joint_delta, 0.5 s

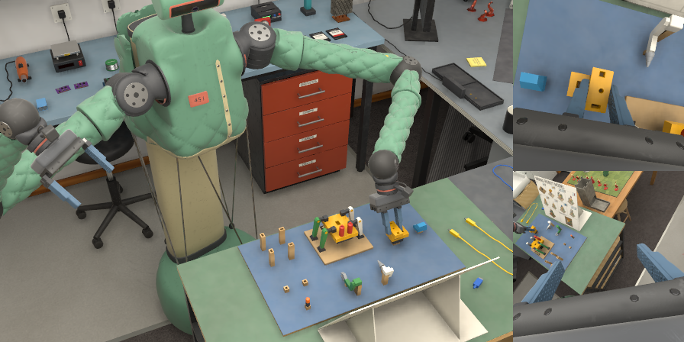R joints 25 73 25 118 -81 93 5, 576 -550 550, 63 38 -67, 47 -88 -6, 110. L joints 67 56 -78 114 -124 70 47, 781 244 76, 44 -10 -89, -24 -97 -1, 29. Torso joints 702. Base. Camera 1599 -787 1395, -64 42 -65, 58 81 -4

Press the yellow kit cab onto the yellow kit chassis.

R500499501500500501500500 L521497518519514550540471 B500500500
